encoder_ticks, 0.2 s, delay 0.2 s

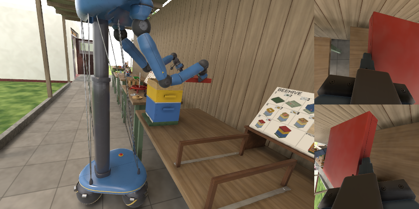R joints 11 25 96 42 -86 0, 676 -181 1094, 57 57 -60, 20 -80 -56, 0. L joints -2 40 80 18 -88 -10, 747 130 1104, 50 -32 -81, -33 -93 16, 0. Torso joints 744. Base. Camera -298 -1105 1227, 50 82 -29, 87 -49 9
2174,2334,3143,2523,1070,2043,0,2030,2505,2962,2248,1044,1929,0,744,0,0,2048

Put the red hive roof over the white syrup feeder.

2170,2328,3133,2532,1085,2031,0,2028,2498,2958,2261,1055,1924,0,779,0,0,2048
